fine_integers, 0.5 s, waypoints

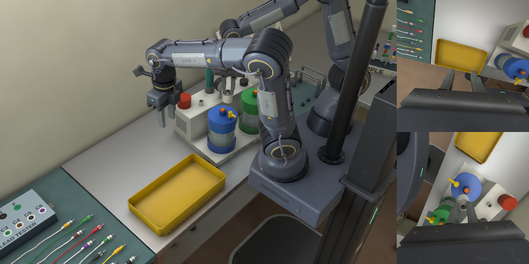R 360 80 270, -1 0 -100, 82 57 -1, 17. L 350 378 323, -1 0 -100, 17 -99 0, 39. Base. Camera -383 999 1121, 52 -54 -66, -72 -70 0
36021,7978,26957,-14476,-27814,64,1691,34992,37796,32343,31281,2699,-100,3856,0,0,0

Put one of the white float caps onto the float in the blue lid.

36006,10151,25864,-12149,-28925,-41,1305,34991,37744,32361,31287,2698,-103,3856,-4,1,3
